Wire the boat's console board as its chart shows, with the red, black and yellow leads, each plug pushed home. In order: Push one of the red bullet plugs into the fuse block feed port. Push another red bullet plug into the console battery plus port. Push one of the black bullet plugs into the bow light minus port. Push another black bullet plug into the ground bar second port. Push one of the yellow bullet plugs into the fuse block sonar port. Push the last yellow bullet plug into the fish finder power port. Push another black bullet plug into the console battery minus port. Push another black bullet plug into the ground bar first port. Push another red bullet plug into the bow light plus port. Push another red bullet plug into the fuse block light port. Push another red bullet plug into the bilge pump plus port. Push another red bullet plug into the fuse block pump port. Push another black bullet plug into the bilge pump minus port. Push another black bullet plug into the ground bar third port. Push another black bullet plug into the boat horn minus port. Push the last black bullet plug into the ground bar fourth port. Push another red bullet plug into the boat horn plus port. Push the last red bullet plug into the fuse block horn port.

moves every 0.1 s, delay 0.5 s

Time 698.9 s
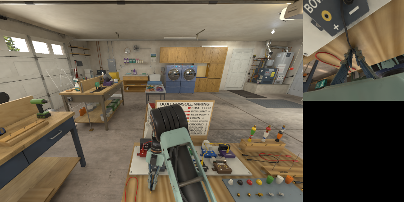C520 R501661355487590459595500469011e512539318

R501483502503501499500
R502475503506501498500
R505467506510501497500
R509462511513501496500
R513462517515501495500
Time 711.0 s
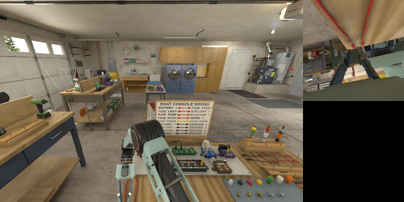C520 R468658325505561421600500506024e497555324

R501503496
R501504497
R501505497
R500505497
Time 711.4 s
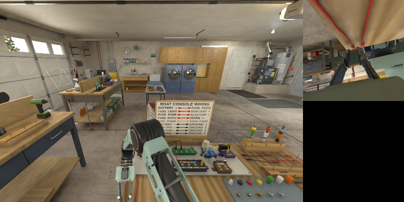C520 R469659323505562421600500507024e497554323

R500504498
R500503499
hold
hold
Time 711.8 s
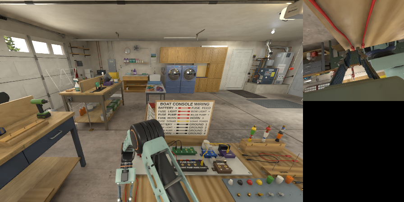C520 R469661321505562421600500507024e496554323

hold
R500501500500500500490
R500501500500500500490
R500501500500500500490
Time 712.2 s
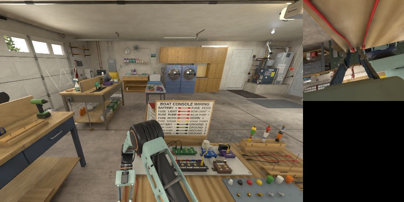C520 R469662320505562421600500507024e496555324

R500500500500500500484
hold
R500500500
hold
hold
